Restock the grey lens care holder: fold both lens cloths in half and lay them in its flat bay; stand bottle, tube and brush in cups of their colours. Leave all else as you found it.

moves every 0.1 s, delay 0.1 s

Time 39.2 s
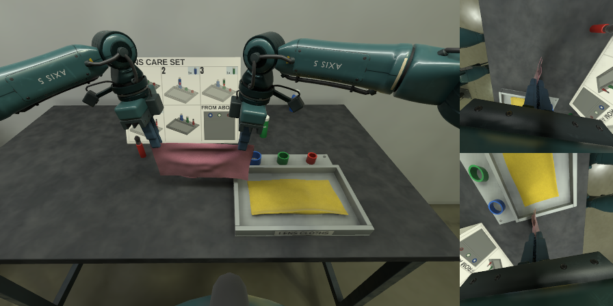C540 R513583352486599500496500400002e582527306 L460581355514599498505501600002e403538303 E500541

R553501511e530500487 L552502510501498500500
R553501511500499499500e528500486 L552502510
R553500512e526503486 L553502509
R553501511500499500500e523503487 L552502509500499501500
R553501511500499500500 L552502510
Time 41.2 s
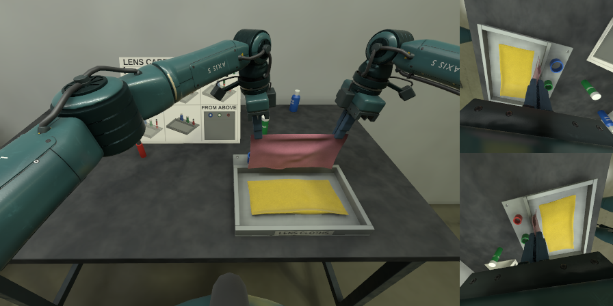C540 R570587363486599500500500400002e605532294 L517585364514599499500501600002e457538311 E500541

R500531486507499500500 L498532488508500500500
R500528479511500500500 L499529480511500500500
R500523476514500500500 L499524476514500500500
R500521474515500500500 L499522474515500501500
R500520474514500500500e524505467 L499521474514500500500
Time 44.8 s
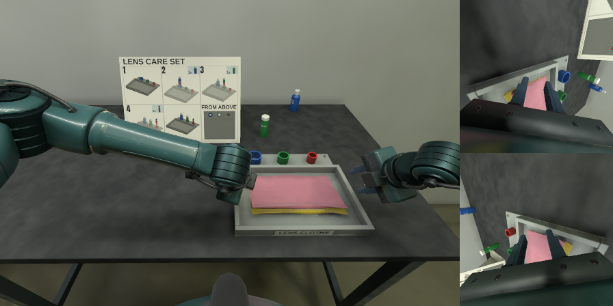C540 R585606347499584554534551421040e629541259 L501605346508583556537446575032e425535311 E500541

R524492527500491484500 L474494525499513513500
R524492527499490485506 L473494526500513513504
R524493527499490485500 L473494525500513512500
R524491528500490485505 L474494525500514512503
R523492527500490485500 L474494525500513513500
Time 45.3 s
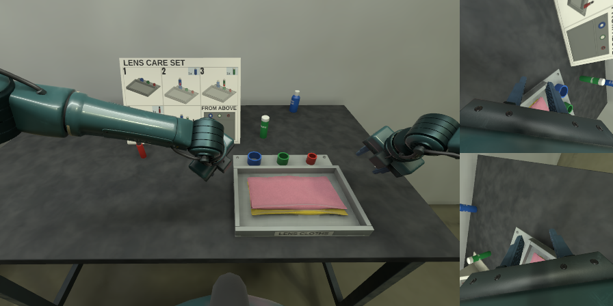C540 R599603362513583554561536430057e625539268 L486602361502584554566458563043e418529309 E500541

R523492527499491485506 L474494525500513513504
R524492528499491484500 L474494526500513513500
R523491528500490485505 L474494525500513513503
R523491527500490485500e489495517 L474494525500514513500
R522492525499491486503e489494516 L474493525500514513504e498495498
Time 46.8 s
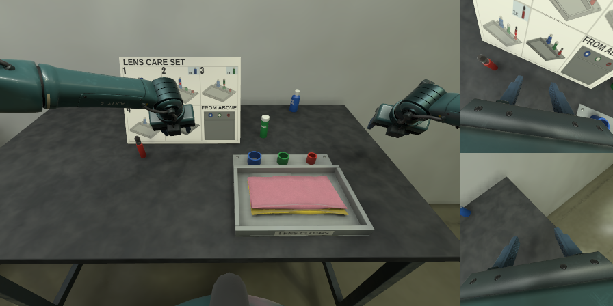C540 R619595385532574559588500452071e616536282 L458595388489582557598500520054e415525307 E500541

hold
B502496506
B507489517
B511481528
B515475536
B518471541
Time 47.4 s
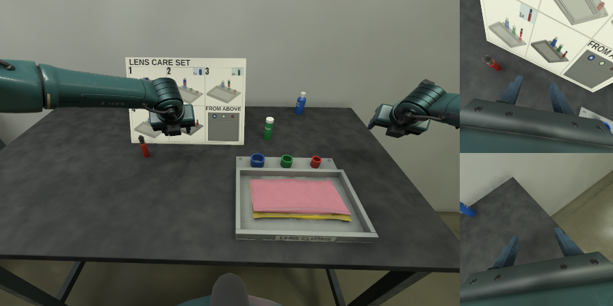C540 R619595385532574559588500452071e617536285 L458595388489582557598500520054e415525307 E500541

B519470544
B518471544
B516474539
B513478533
B509484523
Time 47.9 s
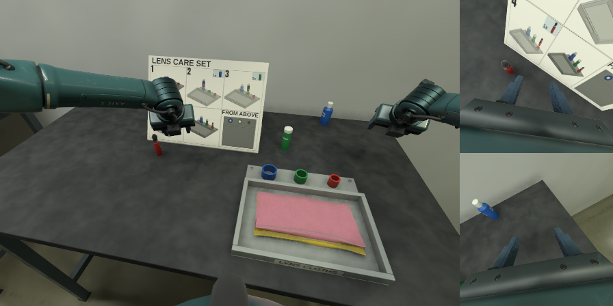C540 R619595385532574559588500452071e617536284 L458595388489582557598500520054e415525307 E500541

B505492512
B502496506
B502493509
B504486519
B507478528
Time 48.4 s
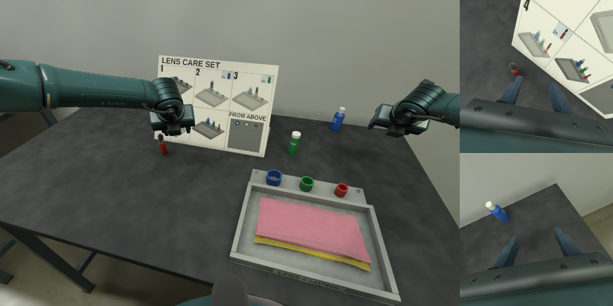C540 R619595385532574559588500452071e617536284 L458595388489582557598499520054e416525307 E500541

B508473535
B510470539
B510468541
B510469539
B509472536
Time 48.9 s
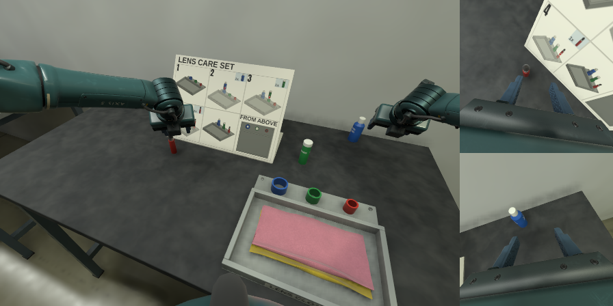C540 R619595385532574559588500452071e617536284 L458595388489582557598500520054e415525306 E500541

B507477529
L499500500 B505484521
B503492512
hold
hold
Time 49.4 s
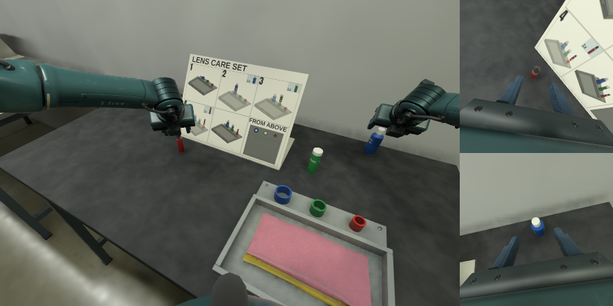C540 R619596385532574559588500452071e616536282 L458595388489582557598500520054e415525307 E500541

hold
hold
hold
hold
R503502499
R505504498500501500500
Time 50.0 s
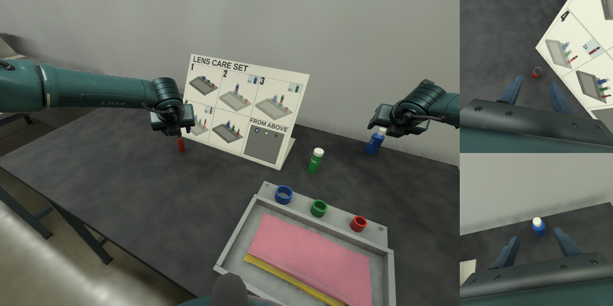C540 R619595385532574559588500452071e617536282 L458595388489582557598500520054e415525307 E500541

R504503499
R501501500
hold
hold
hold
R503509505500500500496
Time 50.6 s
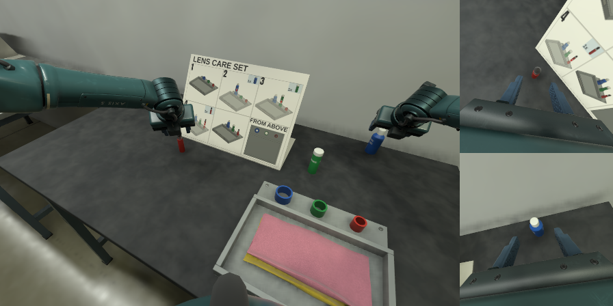C540 R620597385533574558587500451071e617536282 L458595388489582557598500520054e415525307 E500541

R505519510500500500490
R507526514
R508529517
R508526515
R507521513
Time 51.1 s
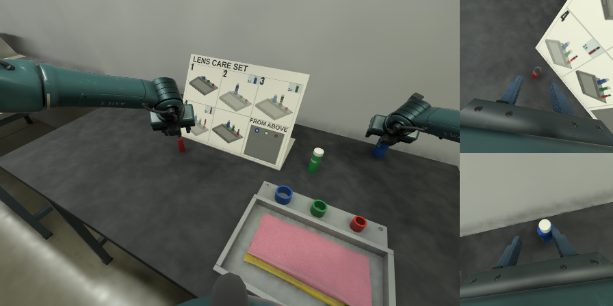C540 R625608392533574559587499451061e610543290 L458595388489582557598500520054e415525308 E500541

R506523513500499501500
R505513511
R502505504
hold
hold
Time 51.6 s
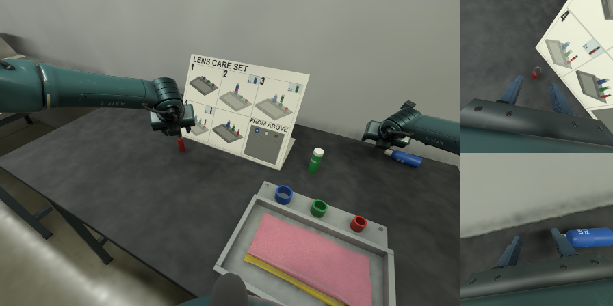C540 R626615396532574559588500452061e605548293 L458595388489582557598500520054e415525307 E500541

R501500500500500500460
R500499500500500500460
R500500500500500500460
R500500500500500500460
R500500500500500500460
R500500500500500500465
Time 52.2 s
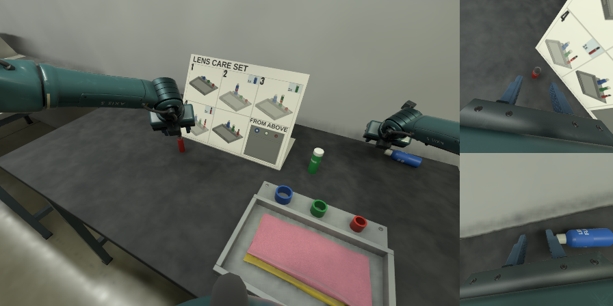C540 R626615396532574559588500452030e605548293 L458595388489582557598500520054e415525307 E500541

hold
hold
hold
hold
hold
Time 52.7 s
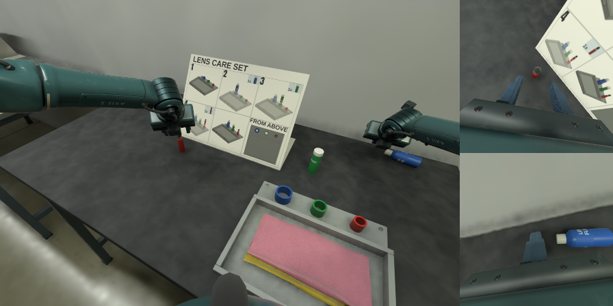C540 R627615396532574559588500452000e605548293 L458595388489582557598500520054e415525307 E500541

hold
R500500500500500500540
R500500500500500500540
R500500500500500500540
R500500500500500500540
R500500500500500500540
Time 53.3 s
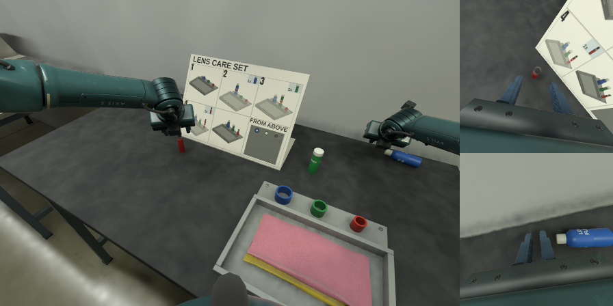C540 R627615396532574559588500452025e605548293 L458595388489582557598500520054e415525307 E500541

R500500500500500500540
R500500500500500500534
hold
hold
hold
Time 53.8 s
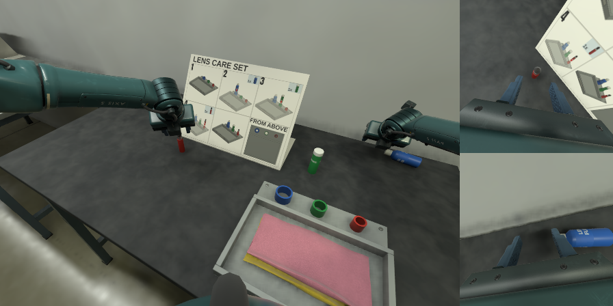C540 R627615396532574559588500452070e605548293 L458595388489582557598500520054e415525307 E500541

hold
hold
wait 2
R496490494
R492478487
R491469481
